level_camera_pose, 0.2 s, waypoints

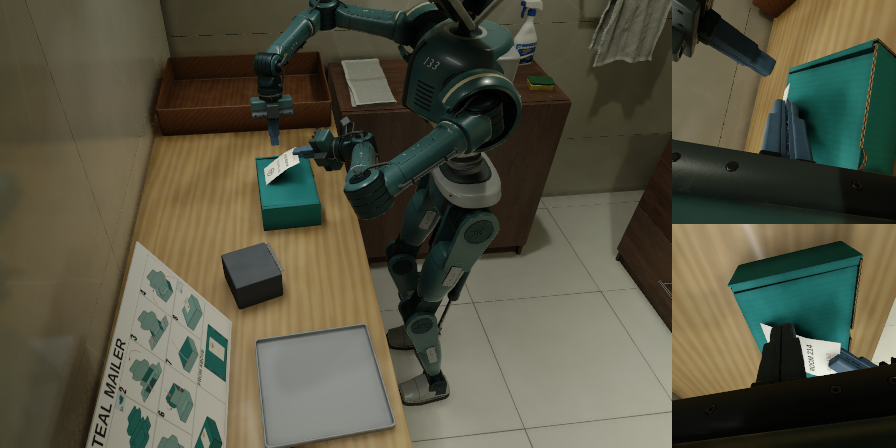R -161 835 1314, 4 98 -21, 98 0 20, 0. L -92 843 1265, -84 36 41, 43 90 8, 0. Base. Camera 986, 1 66 75, 100 -1 0
R460709578504598479598500520000 L477711566416536541543590508000 B500500500

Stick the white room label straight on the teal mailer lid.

R458712566504598479598500520005 L479714567415536539543590509002
